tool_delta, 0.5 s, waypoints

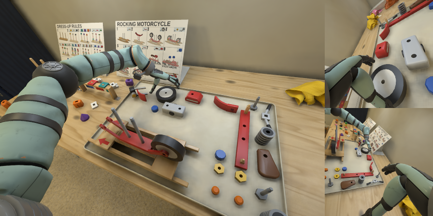R 414 168 109, -32 94 -13, -37 0 93, 81, tips 13 -22 96, 18 101 97, 4 102 98. L -42 411 491, 2 99 -14, -99 1 -12, 81, tips 13 26 94, 17 -104 95, 3 -105 95. Base. Head 25 31. Camera 454, -10 73 68, 99 13 0

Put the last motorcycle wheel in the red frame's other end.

R500500500t500500500m500500500 L496500525500500500500t500500500i500500500m500500500 B500500500
